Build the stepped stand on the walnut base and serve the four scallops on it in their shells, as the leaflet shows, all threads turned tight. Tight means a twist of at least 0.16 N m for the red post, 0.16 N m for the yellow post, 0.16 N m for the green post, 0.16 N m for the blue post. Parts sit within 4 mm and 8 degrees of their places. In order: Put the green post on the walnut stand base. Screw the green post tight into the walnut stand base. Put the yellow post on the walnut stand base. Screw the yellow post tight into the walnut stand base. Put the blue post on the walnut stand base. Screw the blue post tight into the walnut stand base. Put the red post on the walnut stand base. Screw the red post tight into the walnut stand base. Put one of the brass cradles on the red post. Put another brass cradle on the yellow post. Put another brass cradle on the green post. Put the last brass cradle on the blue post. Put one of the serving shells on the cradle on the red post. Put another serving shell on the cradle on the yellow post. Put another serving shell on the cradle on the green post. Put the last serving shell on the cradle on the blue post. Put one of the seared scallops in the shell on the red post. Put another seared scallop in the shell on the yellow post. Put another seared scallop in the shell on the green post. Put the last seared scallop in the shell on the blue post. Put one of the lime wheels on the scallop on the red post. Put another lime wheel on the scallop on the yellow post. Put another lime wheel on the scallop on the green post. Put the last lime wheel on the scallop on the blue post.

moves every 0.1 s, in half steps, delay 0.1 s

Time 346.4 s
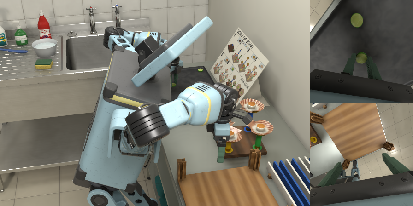C534 R548731520500600499498499400110e489667471 L518790728500600500569500572030e441720728

L575478424e588514532
L568480421e590514526
L562480414e593514521
L560480410499500502500e601516517
L554478408
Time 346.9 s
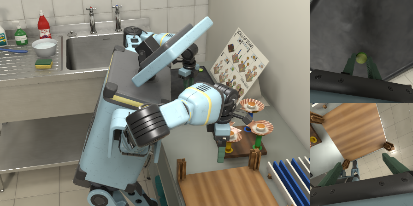C534 R548732520500600499498499400110e489667471 L536785708500600501569500572030e465724736

L550480405
L545478404
L542478402
L537480401
L536480400e612504468
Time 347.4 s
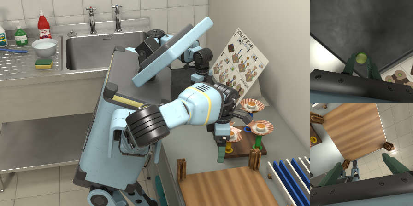C534 R548731520500600499498499400110e489668471 L549779683500600500569500572030e495728736

L531480399e613498456
L530478398e611496447
L527480398
L527478398500500500500
L525482397
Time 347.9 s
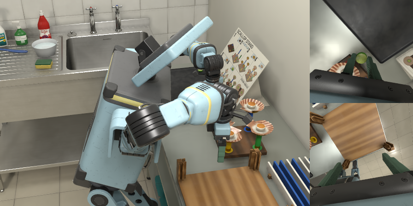C534 R548731520501600499498499400110e489667471 L558773655500600500569500572030e526728723

L527478396
L527478398e577484415
L527480398e568480411
L525480397
L527482396
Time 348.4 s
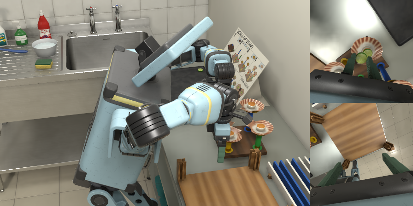C534 R548731520500600499498499400110e489668471 L566767624500600500569500572030e549725700

L527486398
L525492404
L518506424
L512518449
L507514478
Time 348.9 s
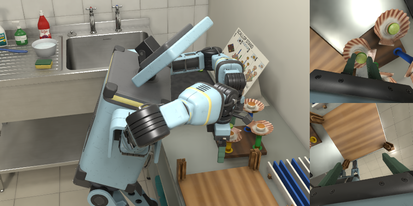C534 R548732520500600499498499400110e489667471 L572766600499600500569500572030e560723675

L502504494
hold
L500500500
L500502500
L500512500
L499520502e500502503
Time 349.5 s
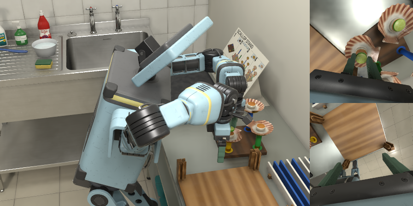C534 R548731520500600499498499400110e489667471 L573767598500600500569500572030e560724672

L500520503
L502514501
L500508500
L500504500500500500510
L500500500
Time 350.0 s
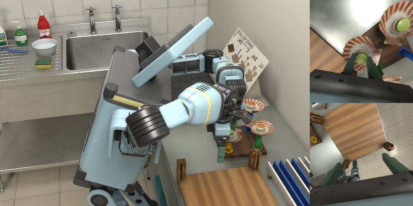C534 R548731520501600499498499400110e489668471 L573771598500600500569500572030e560725673

hold
hold
hold
hold
L500480503
L499462512
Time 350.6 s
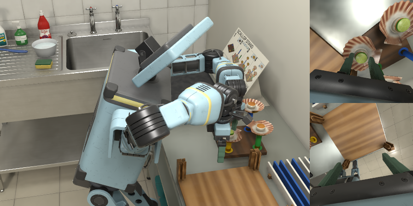C534 R548731520500600499498499400110e489668471 L573771598500600500569500572040e560726673

L494466545
L488484581500498500500
L489500601500494500500
L488510608500492500500
L488514608502488501500e448508598
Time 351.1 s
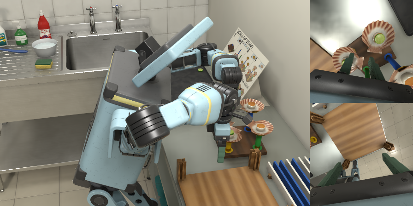C534 R548731520500600499498499400110e489668471 L571765616500600500567500574040e556724687

L487516607502486501500e440506595
L485516605500486500500e434508588
L485518608500484500500e426510585
L482514606500482500500
L478518605502482501500
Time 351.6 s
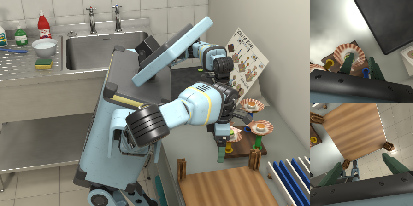C534 R548731520500600499498499400110e489667471 L567770645501600500556500583040e538726713

L473518604502484501500
L467516602500484500500
L461516601500482500500
L457516600500482500500
L452518596500484500500
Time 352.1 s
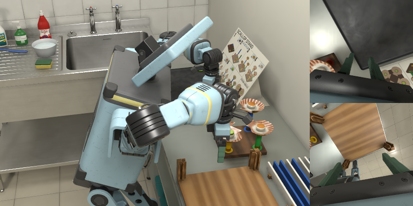C534 R548731520500600499498499400110e489667471 L558774674500600500542500591040e512728731

L449518594500484500500
L443518592502484501500
L436516587502482501500
L432518584500482500500e380488499
L428518579500484500500e381492490
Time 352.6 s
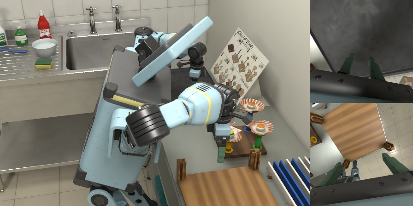C534 R548731520500600499498499400110e489667471 L542779699500600500527500596040e480725738

L423516575500484500500e384490480
L420516573500482500500e385486471
L417518570500482500500e394488462
L418516569500484500500e402488458
L418516569502488501500e411490455
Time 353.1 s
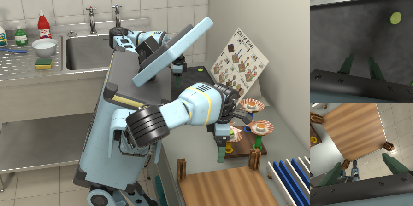C534 R548731520500600499498499400110e489668471 L520784718500600500511500599040e448722731

L418518569502490501500e418492453
L419522567500492500500e428494453
L424526561500494500500e443496459
L440532548e462502470
L462532532
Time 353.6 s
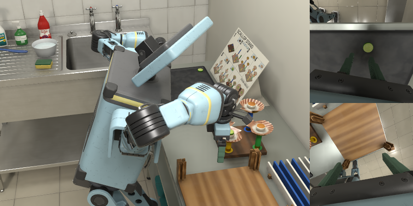C534 R548731520500600499498499400110e489667471 L500789734500600499504501600040e427720719

L484522515
hold
hold
hold
L500502500
L500506500
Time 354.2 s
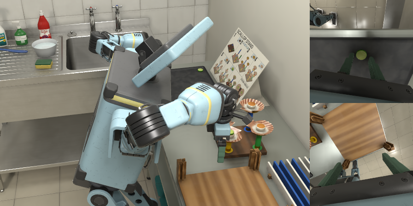C534 R548731520500600499498499400110e489668471 L495794739500600500504500600040e424721717

L500510500
L500512500
L500512500
L500510500
L500510500
